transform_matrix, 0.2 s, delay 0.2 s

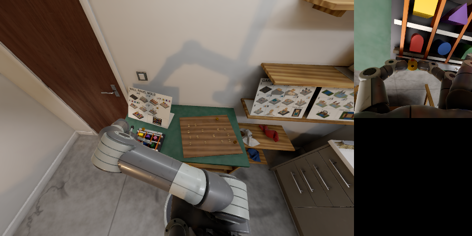R 368 529 915, 0 -4 -100, 0 -100 4, 20, tips 0 -24 157, 30 126 156, 0 19 159, -30 127 155. Base. Camera 14 164 1792, 60 6 -79, 9 -100 0
matrix: 1.000 -0.001 -0.004 0.368 -0.001 -0.999 -0.044 0.529 -0.004 0.044 -0.999 0.915; gripper: 0.020; thumb: 0.000 -0.024 0.157; index: 0.030 0.126 0.156; middle: 0.000 0.019 0.159; ring: -0.030 0.127 0.155
base: 0.000 0.000 0.000

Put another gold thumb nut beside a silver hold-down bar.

matrix: 1.000 0.000 -0.003 0.368 -0.001 -0.999 -0.053 0.530 -0.003 0.053 -0.999 0.919; gripper: 0.006; thumb: 0.000 -0.017 0.154; index: 0.030 0.127 0.155; middle: 0.000 0.006 0.153
